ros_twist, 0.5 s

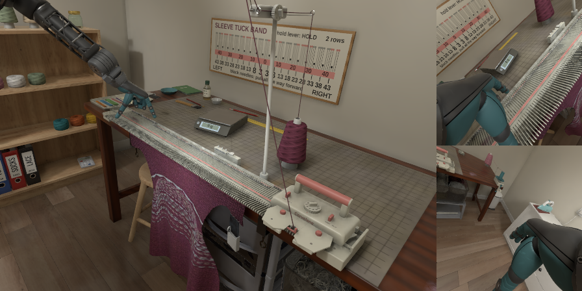R 369 -543 1006, 0 0 -100, 100 0 0, 96, tips 15 -12 123, 21 106 124, 4 106 125, -13 107 122. L 295 599 836, 0 0 -100, -89 -46 0, 88, tips 13 31 114, 21 -106 124, 5 -40 64, -10 -38 59. Base. Camera 642 -410 1224, -3 90 -43, 100 6 6

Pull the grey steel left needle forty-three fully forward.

right_twist: {linear: {x: 0.000, y: 0.000, z: 0.000}, angular: {x: 0.00, y: 0.00, z: 0.00}}
right_gripper: {position: 0.096}
right_thumb: {thumb_x: 0.000, thumb_y: 0.000, thumb_z: 0.000}
right_index: {index_x: 0.000, index_y: 0.000, index_z: 0.000}
right_middle: {middle_x: 0.000, middle_y: 0.000, middle_z: 0.000}
right_ring: {ring_x: 0.000, ring_y: 0.000, ring_z: 0.000}
left_twist: {linear: {x: -0.003, y: 0.014, z: -0.019}, angular: {x: 0.00, y: 0.00, z: 0.00}}
left_gripper: {position: 0.088}
left_thumb: {thumb_x: 0.000, thumb_y: 0.000, thumb_z: 0.000}
left_index: {index_x: 0.000, index_y: 0.000, index_z: 0.000}
left_middle: {middle_x: 0.000, middle_y: 0.000, middle_z: 0.000}
left_ring: {ring_x: 0.000, ring_y: 0.000, ring_z: 0.000}
cmd_vel: {linear: {x: 0.000, y: 0.000}, angular: {z: 0.000}}
